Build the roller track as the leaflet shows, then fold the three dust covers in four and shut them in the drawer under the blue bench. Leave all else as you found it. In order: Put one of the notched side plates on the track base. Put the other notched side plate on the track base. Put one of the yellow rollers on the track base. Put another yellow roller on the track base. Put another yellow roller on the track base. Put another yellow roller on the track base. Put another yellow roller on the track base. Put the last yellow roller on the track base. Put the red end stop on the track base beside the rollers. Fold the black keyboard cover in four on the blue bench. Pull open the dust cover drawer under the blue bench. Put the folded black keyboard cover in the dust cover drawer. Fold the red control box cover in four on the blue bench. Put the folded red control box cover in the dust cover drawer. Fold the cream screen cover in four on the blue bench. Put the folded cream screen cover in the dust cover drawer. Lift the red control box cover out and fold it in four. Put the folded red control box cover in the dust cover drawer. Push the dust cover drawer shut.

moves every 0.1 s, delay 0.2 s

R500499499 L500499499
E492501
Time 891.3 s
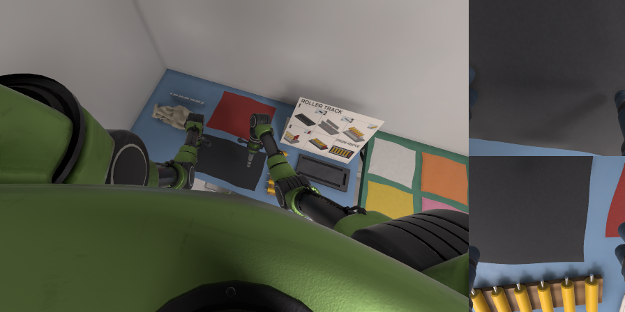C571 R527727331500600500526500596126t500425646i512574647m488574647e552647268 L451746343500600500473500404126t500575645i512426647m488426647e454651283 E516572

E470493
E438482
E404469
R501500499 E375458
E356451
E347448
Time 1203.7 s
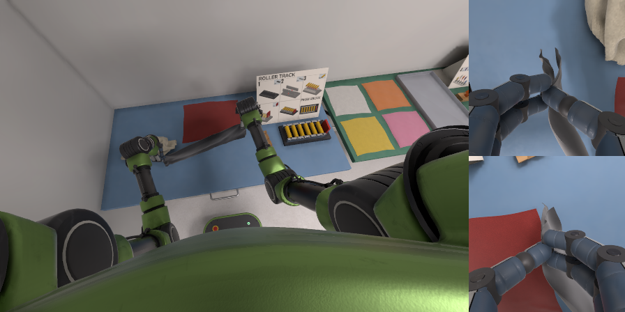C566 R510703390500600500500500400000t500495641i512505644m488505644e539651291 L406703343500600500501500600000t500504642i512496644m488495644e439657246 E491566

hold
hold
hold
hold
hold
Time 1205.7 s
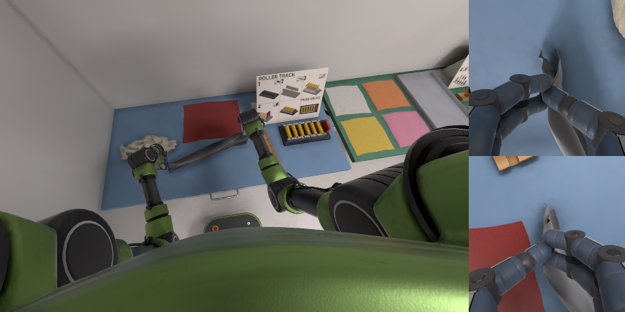C566 R513713383500600500502500400000t500496641i512505644m488505644e542653284 L409713336500600500499500600000t500504642i512496644m488495644e442657238 E491566

R510519477 L510519477
R510520477 L510520478
R510520478 L510520478
R510520479 L510519479
R510519480 L509519479
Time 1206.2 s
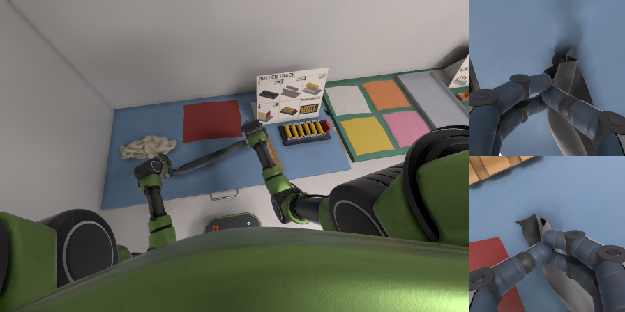C566 R517721375500600500502500400000t500496641i512505644m488505644e545656275 L413721327500600500499500600000t500504642i512496644m488495644e446656230 E491566

R509518481 L509518480
R508518481 L508518481
R508517482 L508517482
R508517482 L508517483
R508516483 L507517483
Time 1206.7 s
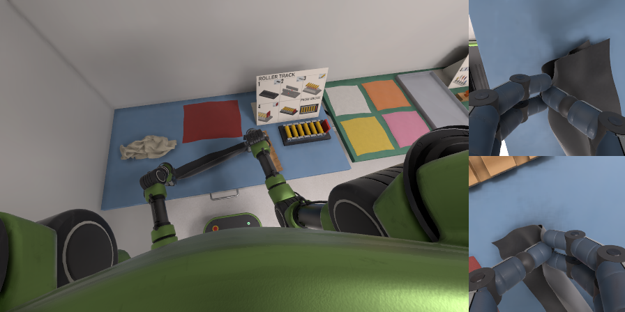C566 R520728367500600500502500400000t500496641i512505644m488505644e547657268 L417728320500600500499500600000t500504642i512496644m488495644e448655224 E491566

R507516484 L507516483
R506514485 L507514484
R506512486 L506512486
R505510488 L506510487
R505508489 L505508489
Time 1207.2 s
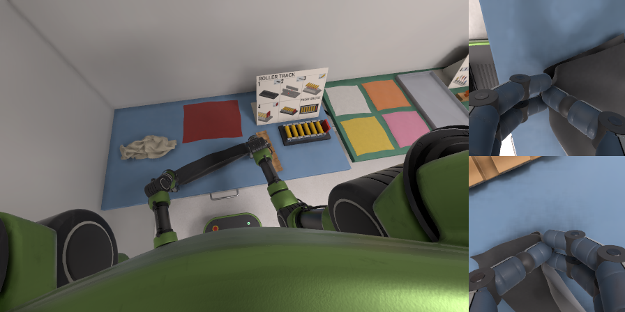C566 R523735361500600500502500400000t500496641i512505644m488505644e549657263 L419735314500600500499500600000t500504642i512496644m488495644e450654219 E491566

R504505492
R502502495 L502502496
hold
hold
hold
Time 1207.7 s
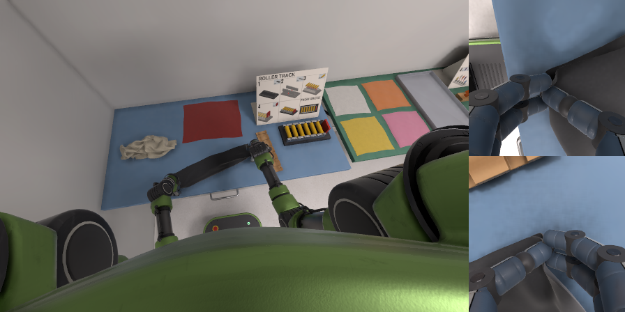C566 R525738357500600500502500400000t500496641i512505644m488505644e549657261 L421738310500600500499500600000t500504642i512496644m488495644e451653217 E491566

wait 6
R501500498t500518489i500485492m500484492 L501500498t500480487
R501500497t500516491i500487494m500486493 L501500497500499500500t500487493i500511495m500511495
R502500496t500510495i500492496m500491496 Lt500499500i500499500m500501500
R502499496t500498501i500501500m500501500 L501499497t500510503i500491502m500492502
R502499496t500490503i500508502m500508502 L501499497500499500500t500512504i500490503m500490502
Rt500488504i500510503m500510502 L502499497t500512504i500490503m500490502
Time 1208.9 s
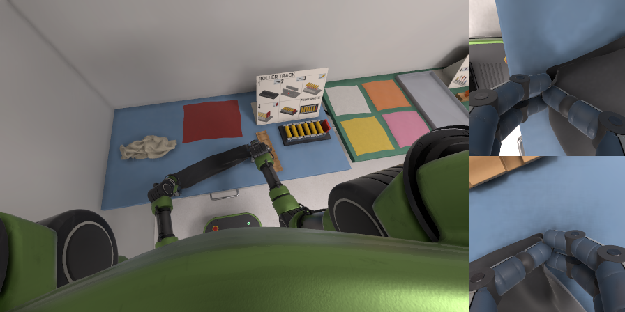C566 R525738357500600500502500400000t500495642i512506644m488506644e550657260 L421738310500600500499500600000t500505642i512494644m488494645e451653216 E491566

R501499496t500488503i500510502m500510502 L502500497500499500500t500507502i500494501m500494501
R501499496 L502500497t500504500i500496500m500496500
R502500496t500496500i500504500m500504500 L501500497500499500500i500497500m500497500
R502500496t500496500i500504500m500504500 L501499497t500502500i500497500m500497500
R502499497m500504500 L501499497500499500500t500503500i500497500m500497500
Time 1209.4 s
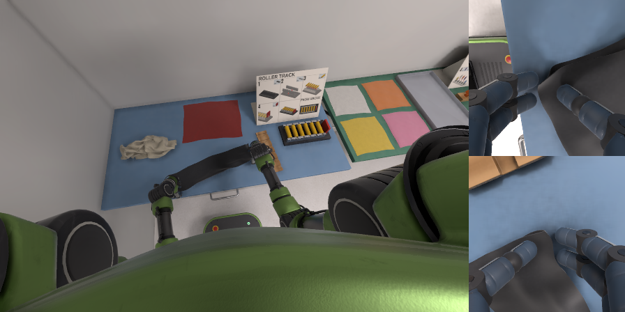C566 R526738356500600500502500400019t500481645i512517646m488517647e550657259 L422738309500600500498500600019t500519646i512483647m488483647e451653215 E491566

R501498497t500496500i500504500m500504500 L501498497t500503500i500497500m500497500
R501496497t500498500 L501497499500499500500t500503500i500497500m500497500
R501493496t500498500i500503500m500502500 L502494500t500503500i500497500m500497500
R501489497 L502491502
R501486497t500498500i500502500m500502500 L502487503t500502500i500498500m500498500
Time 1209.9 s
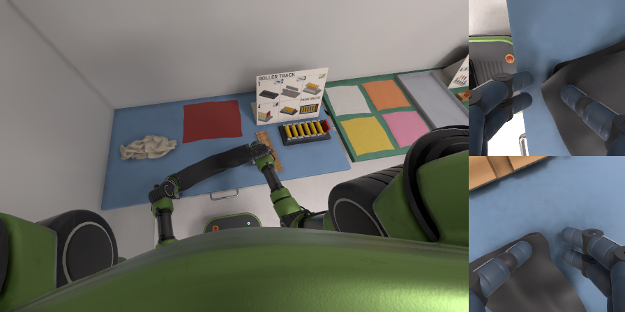C566 R526738355500600500502500400028t500477645i512522646m488522646e550657258 L422738308500600500496500600027t500523646i512479647m488479647e451652215 E491566

R502483496t500499500 L502484506
R504480494t500498500i500502500m500503500 L502481508t500502500i500497500m500498500
R507476491500503500500m500502500 L501476512500502500500
R510472488500507500500t500497500i500502500m500503500 L500472516500504500500t500503500i500497500m500497500
R514469484500511500500t500498500i500502500 L499467519501506500500
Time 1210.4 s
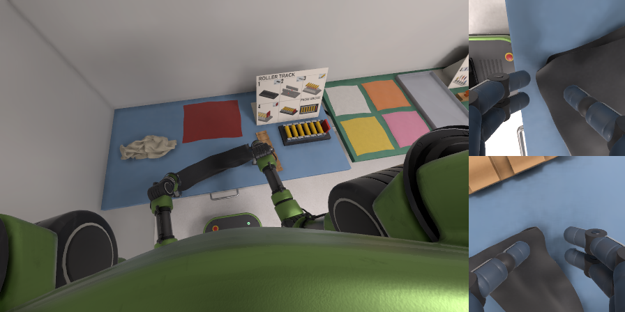C566 R527732353500600500502500400033t500474646i512525647m488525647e551657255 L423732310500600500496500600033t500525646i512476647m488476647e451652214 E491566

R516466481500513500500t500497500i500503500m500503500 L498465521500507500500t500503500i500498500m500497500
R518465479500513500500m500502500 L498463522500507500500
R517466480500512500500t500499500m500501500 L498464522500507500500
R513475485499509499500 L499474516
L500485509
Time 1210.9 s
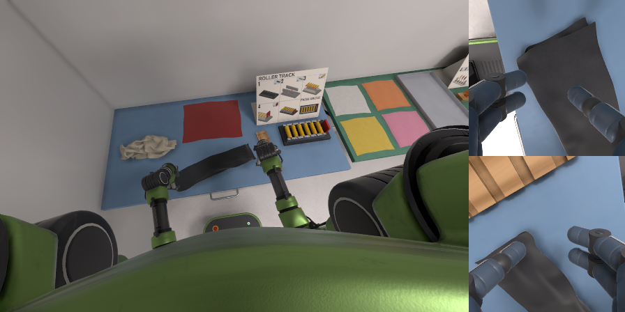C566 R532719347499600501488501401040t500471646i512528647m488528647e553656247 L422720318500600500504500600040t500529646i512473647m488472647e449654218 E491566

R503494496 L500494503500502500500
R501498498500501500500
R500499499
hold
hold
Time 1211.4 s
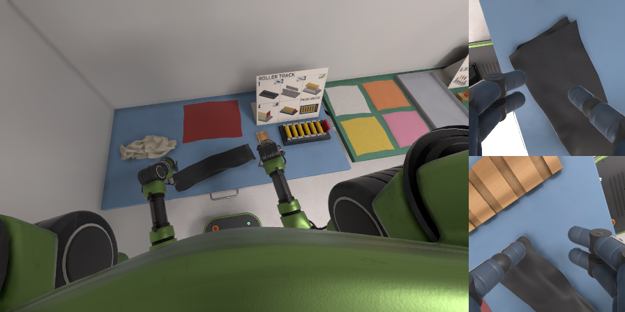C566 R535715344500600500482500402040t500471646i512528647m488528647e554656243 L422715322500600500508500600040t500529646i512472647m488472647e447655222 E491566

B494503495
B484508487
L500499498 B472515477
B461521468
B452526461
B446529456
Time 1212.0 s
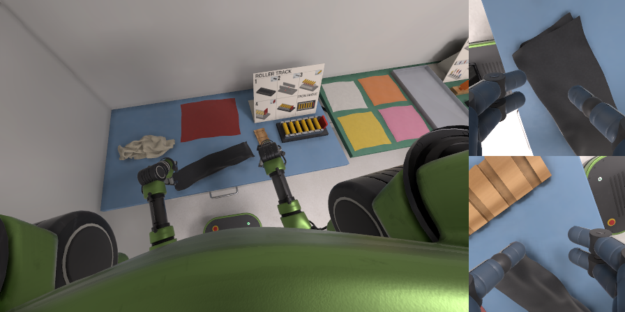C566 R536714338500600500480500402040t500471646i512528647m488528647e553655236 L423714317500600499510501600040t500529646i512472647m488472647e446653216 E491566

B443531453
B443532451
B445532453
B448529456
B454525462
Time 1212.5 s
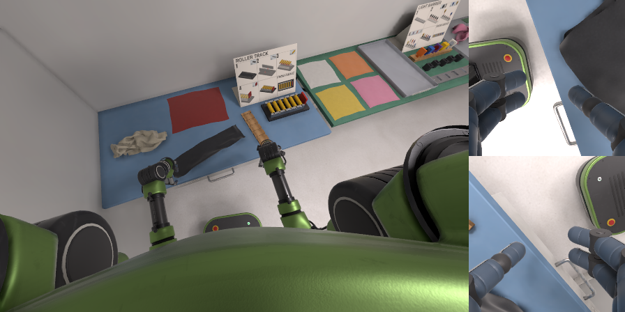C566 R539711336500600500480500402040t500471646i512528647m488528647e557652236 L426710315500600500510500600040t500529646i512472647m488472647e450651216 E491566

B463520469
B473515477
B484508486
hold
hold
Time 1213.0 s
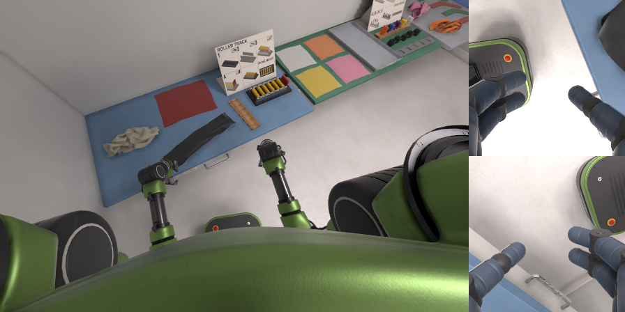C565 R540709340500600501480501402040t500471646i512528647m488528647e558651240 L427709319500600500510500600040t500529646i512472647m488472647e451650220 E491566

hold
hold
hold
hold
hold
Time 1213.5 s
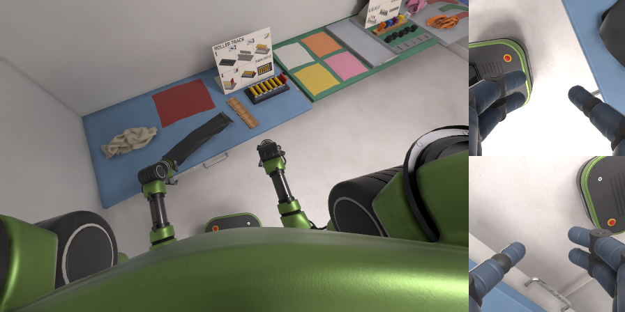C566 R540710340500600500481500402040t500471646i512528647m488528647e558651238 L427710318500600500509500600040t500529646i512472647m488472647e451650218 E491566

R500501500 L500499500
R500504501e500504501 Le500504500
R500507501e500507500 Le500507500
R500509500e500510500 Le500510500
R500511499e500513500 Le500512500
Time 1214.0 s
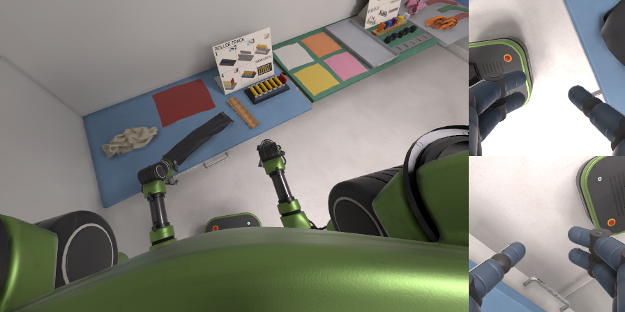C566 R538712340500600500482500402040t500471646i512528647m488528647e558653239 L426712316500600500507500600040t500529646i512472647m488472647e452652217 E491566

R500513498e500515500 Le500515500
R500516498e500517499 Le500518500
R501519499e500520499 Le500520501
R501521499e500522500 Le500522501
R501523500e500524500 Le499524502
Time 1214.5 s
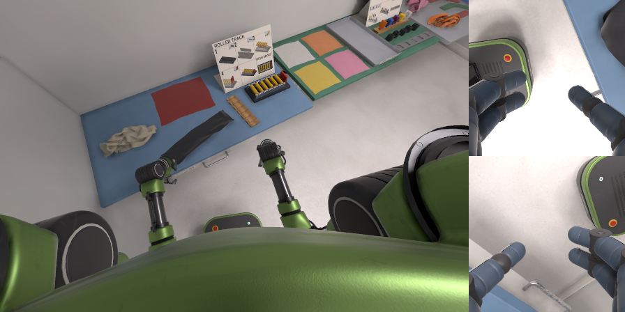C566 R536716343500600500482500402040t500471646i512528647m488528647e556657243 L424711320500600500508500600040t500529646i512472647m488472647e449656221 E491566

R500525499e500526500 Le499526503
R500526499e500527500 L500498499e499528504
R500528499e500528500 Le499529504
R500529499e500528500 Le498530505
R500530499e500529500 Le498530506
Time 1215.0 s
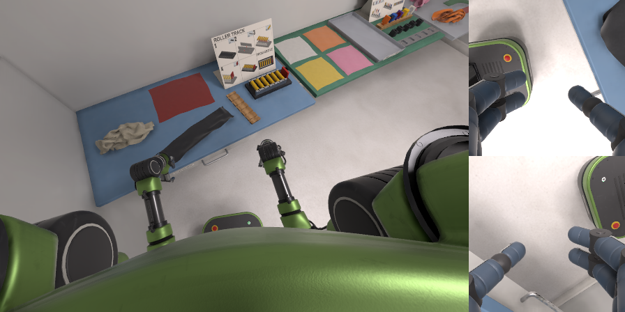C565 R539712343500600500481500402040t500471646i512528647m488528647e558653242 L426698320500600500509500600040t500529646i512472647m488472647e451652221 E491566

R500531499e500529500 Le498531507
R500531499e500529500 Le497531508
R500532499e500529500 Le497531509
R500531500e500529500 Le497531510
R500530500e500529500 Le496531511
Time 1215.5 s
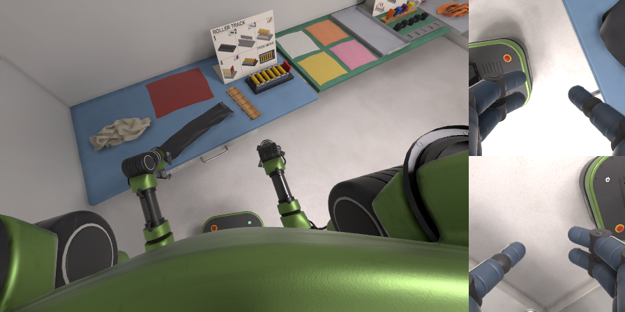C566 R536713339500600500480500402040t500471646i512528647m488528647e554653238 L423686318500600500510500600040t500529646i512472647m488472647e446653220 E491566

R500529500e500529500 Le496531512
R500529499e500529500 L500500499e496531513
R500528499e500529500 Le495531514
R500527499e500529500 Le495531515
R500525499e500529500 Le495531516
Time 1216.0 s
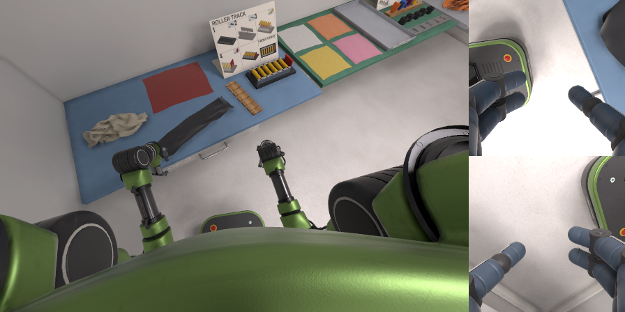C565 R537715341500600500482500402040t500471646i512528647m488528647e556655241 L424676318500600500508500600040t500529646i512472647m488472647e448655225 E491566

R500523499e500529500 Le494531517
R500521499e500527499 Le494529518
R501519499e500524500 Le495525516
R501517499e500520500 L500500499e495521514
R501515499e500516500 Le496516511
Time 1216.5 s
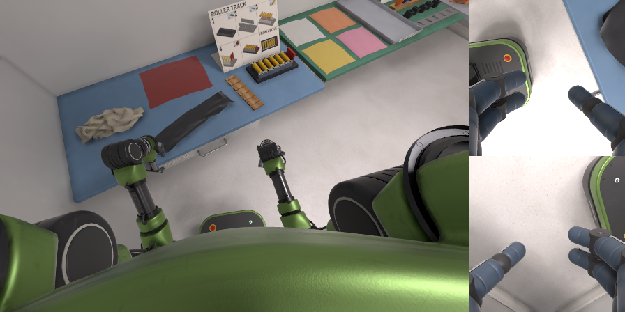C566 R535712346500600500484500401040t500471646i512528647m488528647e557653246 L423663321500600500506500600040t500529646i512472647m488472647e446654234 E491566

R500512499e500512500
R500509499e500509500 L501501499
R500507499e500507500
hold
hold
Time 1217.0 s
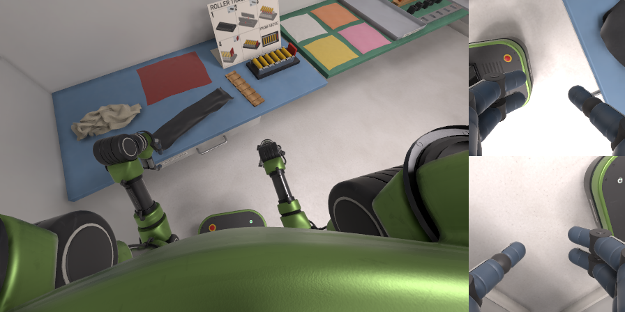C566 R536712338500600500482500402040t500471646i512528647m488528647e555653237 L423658315500600500508500600040t500529646i512472647m488472647e443654232 E491566

hold
hold
R486495500506496501500 L498500504500502500500i500499500
R473491500512491502500i500499500 L496500509500504500500t500501500m500499500
R461487499517487503500 L494500513500506500500
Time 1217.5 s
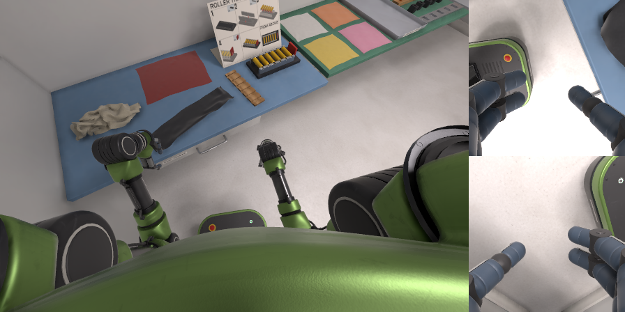C566 R538713337500600500482500402040t500471646i512528647m488528647e558655236 L426658315500600500508500600040t500529646i512472647m488472647e445656232 E491566

R456486499518486503500 L493500515500507500500i500499500m500499500
R455485499519485503500 L493500515501507500500
R455486499519485503500t500501500i500499500m500499500 L493500515500507500500t500501500i500498500m500499500
R455486499519485504500 L493500515500507500500
R455486499519485504500 L494500515500507500500m500498500
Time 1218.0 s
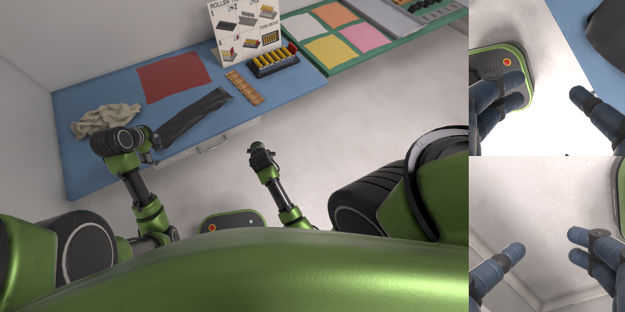C566 R523705340495598521498521402040t500471646i512527647m488528647e563650234 L423655321500600500515500599042t500530646i512471647m488471647e444653240 E491566

R454486500520485504500 L494500515501507500500
R455486499520485504500t500501500i500499500m500499500 L494501515501507500500t500501500
R455486499520485504500i500499500 L493500515501507500500
R455486499519485504500i500501500 L493500516500507500500t500502500i500499500
R454486499519485504500i500501500 L493500515500507500500
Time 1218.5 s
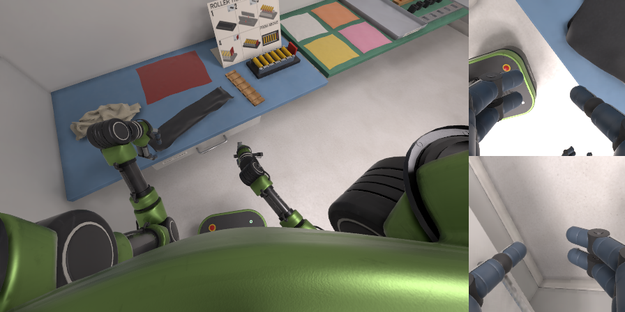C566 R506703339485588544515546413038t500472646i512526647m488527647e569652231 L421659326500600500525500597045t500531646i512470647m488469647e441656244 E491566

R455487500519485503500i500499500 L493500516500507500500i500498500m500499500
R457488501519485503500i500499500 L494500515500507500500
R461491502518485503500 L494500515500507500500m500498500
R466495505514488503500 L494500515500507500500
R473500508509492502500 L493500515501507500500t500501500
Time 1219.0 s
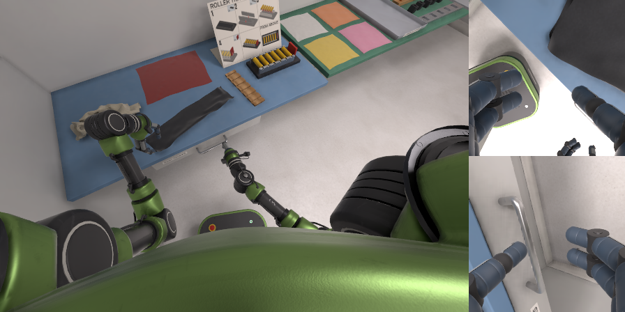C566 R488698340472574561528567431037t500472646i512526647m488526647e571653235 L418659332500600500534500594047t500533646i512468647m488469647e438655251 E491566

R480506511 L493500515501507500500
R485509514 L494500515501507500500
R491508511 L496500511
hold
hold
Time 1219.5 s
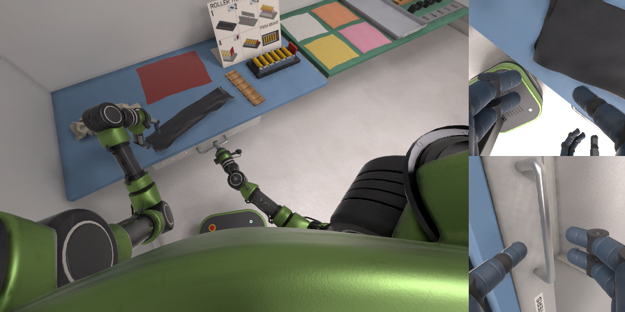C566 R478696345464567565532574441037t500472646i512526647m488526647e567651242 L415656340500600500543500590049t500533646i512468647m488467647e436650258 E491566

hold
hold
R499503503t500503500i500498500m500498500
R497506506t500506498i500495499m500495499 L500500499
R495509509t500503500i500498500m500498500
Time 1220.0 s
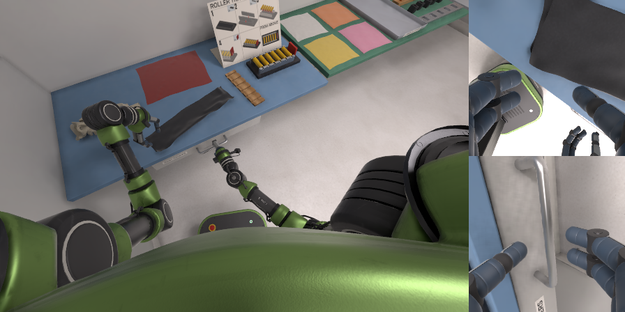C566 R478700345464567565532574441037t500473646i512526647m488526647e565655241 L415659340500600501544500590049t500534646i512468647m488467647e435653258 E491566

R495510510t500507498i500494499m500494499
R495510509t500501500i500499500m500499500
R496509509t500504499i500496499m500496499
R496508508t500498502i500501501m500501501
R497507506t500498501
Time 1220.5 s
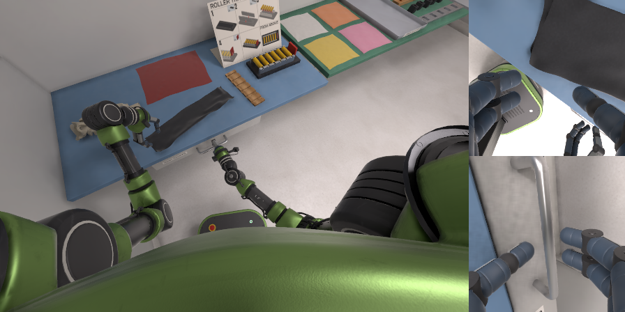C566 R475700350464567565532574442025t500479644i512521646m488521646e562652246 L415656341500600501544500590049t500534646i512468647m488467647e435650259 E491566

R497505506t500501500i500498500m500498500
R498505505t500499500i500499500m500499500
R498503503i500501500
R499502501i500501500
hold
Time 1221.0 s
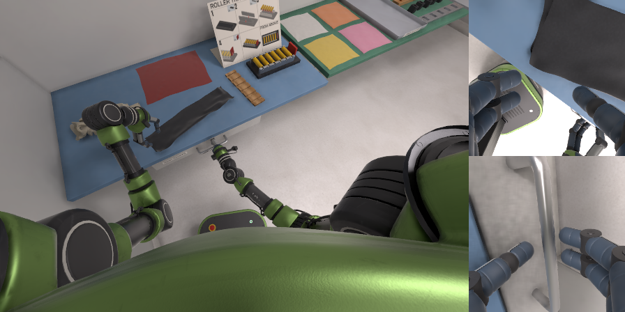C566 R474703353464567565532574442025t500479645i512520646m488520646e559653249 L415656341500600501544500590049t500534646i512468647m488467647e435650259 E491566

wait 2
Rt500502500i500499500m500499500
Rt500510497i500492498m500492498
Rt500502500i500498500m500498500
Rt500510497i500492498m500492498
Rt500500502i500499501m500499501
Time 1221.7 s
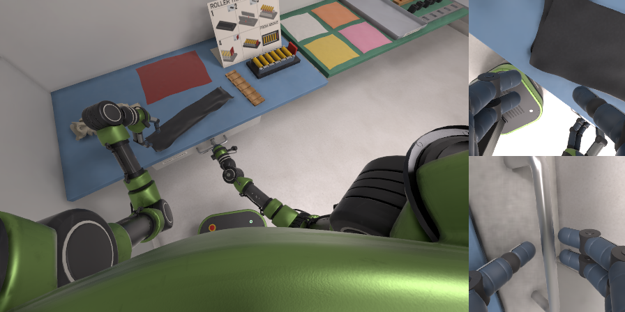C566 R474703353464567565532574441017t500483644i512517646m488517646e559653249 L415656341500600500544500590049t500534646i512468647m488467647e435650259 E491566

Rt500503499i500497499m500497499
Rt500511496i500490497m500490497
Rt500502500i500498500m500498500
Rt500505499i500496499m500495499
Rt500512495i500491496m500491496
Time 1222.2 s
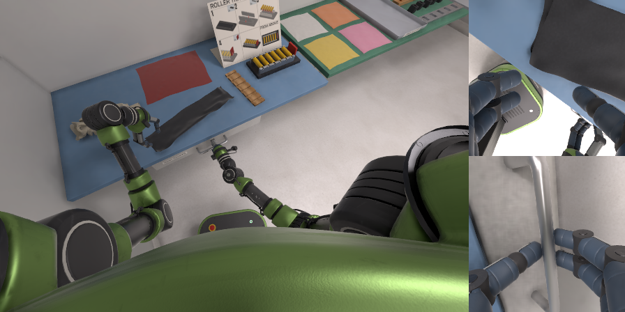C566 R474703353464567565532574441006t500489643i512512645m488512645e559653249 L415656341500600500544500590049t500534646i512468647m488467647e435650259 E491566

Rt500518490i500485493m500485493
Rt500516491i500486494
Rt500516491i500486494m500485494
Rt500518490i500483492m500483492
Rt500517491i500482492m500482492
Rt500512494i500484492m500484492
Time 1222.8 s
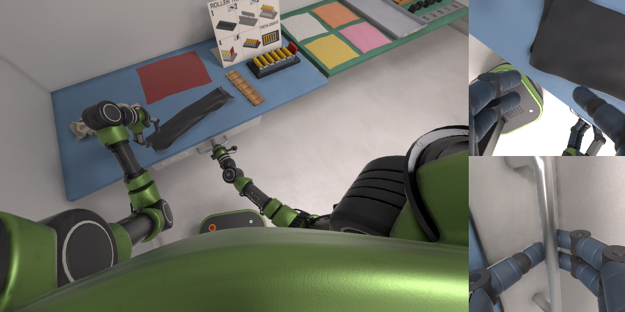C566 R474705358465567565532574441000t500494641i512509644m488509644e558655253 L415658346500600500545500589049t500534646i512468647m488467647e434652265 E491566

Rt500510496i500485493m500485493
Rt500508497i500486494m500486494
Rt500507498i500488495m500488495
Rt500511493i500483491m500483491
Rt500515490
Rt500516489i500481490m500481490
Rt500516490
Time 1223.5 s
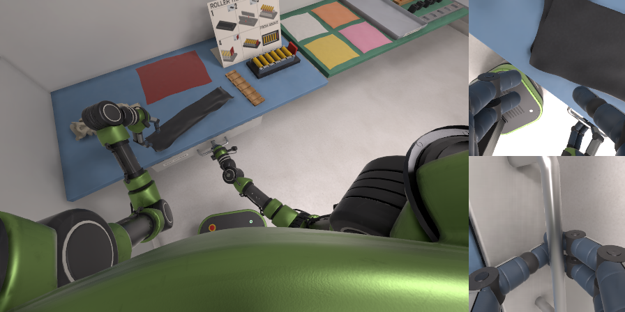C566 R474706358465567566532574441000t500500640i512506644m488506644e558654253 L415658346500600500545500589049t500534646i512468647m488467647e434652265 E491566

Rt500515491
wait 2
R503497496m500481490
R504497494i500481490
R505497491
R507497489
R508497486498500499500
